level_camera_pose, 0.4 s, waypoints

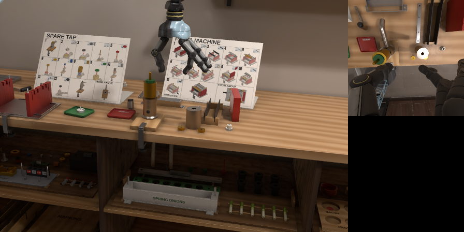R 11 374 1495, 1 100 0, 96 -1 -28, 68, tips 0 -47 176, 30 125 157, 0 44 178, -30 124 157. Camera 600, 1 35 94, 100 -3 0
R503594624501600500596499472068t500500500i500500500m500500500r500500500

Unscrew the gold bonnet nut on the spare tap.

R490592627501600500567499426068t500500499
